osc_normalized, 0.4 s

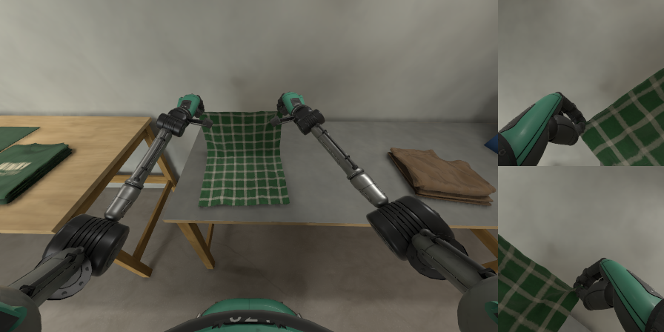R 761 -133 251, 70 12 -70, 69 12 71, 0, tips 16 49 121, 24 56 126, 4 53 125, -12 49 122, -28 51 109. L 749 196 248, 70 -6 -71, -71 7 -71, 0, tips 13 -48 121, 17 -57 125, 4 -55 123, -12 -52 122, -28 -54 109. Base. Head 0 42. Camera 108 0 577, 70 0 -71, 0 -100 0

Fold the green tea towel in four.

[-0.224, -0.012, -0.136, 0.000, 0.000, 0.000, 1.00, 0.000, 0.000, 0.000, 0.000, 0.000, 0.000, 0.000, 0.000, 0.000, 0.000, 0.000, 0.000, 0.000, 0.000, 0.000, -0.228, -0.011, -0.134, 0.000, 0.000, 0.000, 1.00, 0.000, 0.000, 0.000, 0.000, 0.000, 0.000, 0.000, 0.000, 0.000, 0.000, 0.000, 0.000, 0.000, 0.000, 0.000, 0.000, 0.000, 0.000, 0.000, 0.000]
